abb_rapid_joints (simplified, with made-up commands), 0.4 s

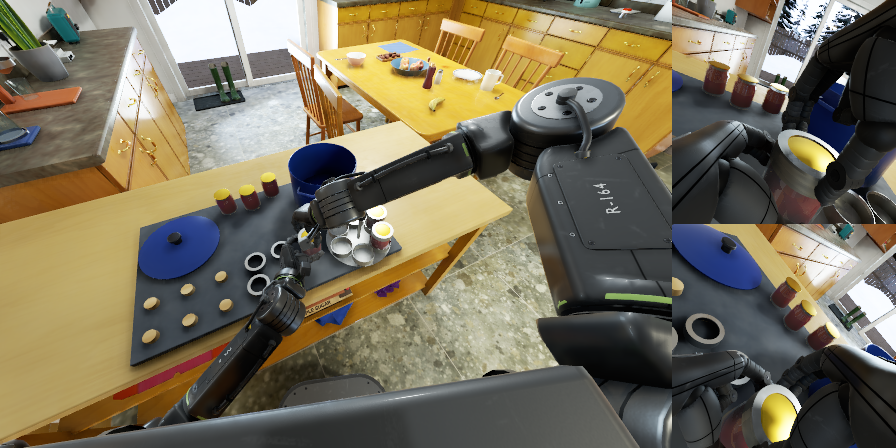R joints 103 24 -118 117 51 -49 76, 457 17 126, -1 -2 -100, 80 59 -2, 48, tips 14 9 104, 20 69 106, 6 70 105, -8 36 47, -18 35 43. L joints -1 18 -44 123 -34 -57 121, 457 16 82, 59 -67 -45, -75 -66 0, 54, tips 12 -6 105, 20 -73 105, 5 -73 105, -8 -35 49, -18 -35 44. Torso joints 720. Base. Camera 128 -10 583, 62 -7 -78, -12 -99 0
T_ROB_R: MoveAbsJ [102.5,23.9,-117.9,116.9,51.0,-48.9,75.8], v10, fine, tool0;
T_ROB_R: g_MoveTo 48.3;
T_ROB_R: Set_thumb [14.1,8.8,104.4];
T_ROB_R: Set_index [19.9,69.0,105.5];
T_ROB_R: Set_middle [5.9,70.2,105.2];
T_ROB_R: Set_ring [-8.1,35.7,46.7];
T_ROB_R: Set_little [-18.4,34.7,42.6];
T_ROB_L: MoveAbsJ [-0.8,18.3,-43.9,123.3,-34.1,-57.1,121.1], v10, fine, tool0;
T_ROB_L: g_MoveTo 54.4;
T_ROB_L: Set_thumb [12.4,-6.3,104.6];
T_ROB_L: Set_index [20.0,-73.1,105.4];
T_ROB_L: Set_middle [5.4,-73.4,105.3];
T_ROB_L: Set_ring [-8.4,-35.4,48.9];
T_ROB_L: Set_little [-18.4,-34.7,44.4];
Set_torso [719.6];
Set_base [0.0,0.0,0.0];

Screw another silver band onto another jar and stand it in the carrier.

T_ROB_R: MoveAbsJ [105.8,25.9,-123.1,106.8,99.5,-24.4,-3.8], v150, fine, tool0;
T_ROB_R: g_MoveTo 33.2;
T_ROB_R: Set_thumb [15.5,46.8,92.5];
T_ROB_R: Set_index [17.6,48.6,101.6];
T_ROB_R: Set_middle [5.1,49.5,99.1];
T_ROB_R: Set_ring [-8.2,35.8,46.6];
T_ROB_R: Set_little [-18.2,34.7,42.6];
T_ROB_L: MoveAbsJ [11.2,37.0,-47.9,122.3,-4.8,-38.4,113.5], v200, fine, tool0;
T_ROB_L: g_MoveTo 62.2;
T_ROB_L: Set_thumb [12.4,-1.4,104.6];
T_ROB_L: Set_index [19.9,-76.8,105.4];
T_ROB_L: Set_middle [5.4,-77.0,105.3];
T_ROB_L: Set_ring [-8.4,-33.6,54.1];
T_ROB_L: Set_little [-18.4,-33.7,46.4];
Set_base [0.0,-0.1,0.0];
